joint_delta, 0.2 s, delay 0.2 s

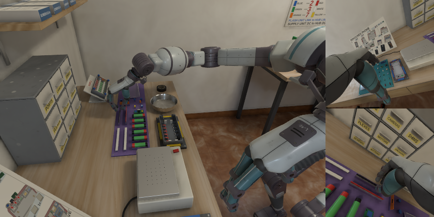R joints 90 63 -49 89 52 -62 34, 868 -516 57, 8 -2 -100, 98 -19 8, 10, tips 21 43 153, 34 73 154, 9 73 154. L joints 118 55 -58 127 66 -98 63, 665 189 271, 0 0 -100, -100 0 0, 119, tips 22 14 152, 30 -130 154, 6 -130 154. Torso joints 292. Base. Camera 925 360 621, -26 -79 -56, -95 31 0

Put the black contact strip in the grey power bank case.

R486498499496492515504500t500501499i500500499m500499500 B500500500
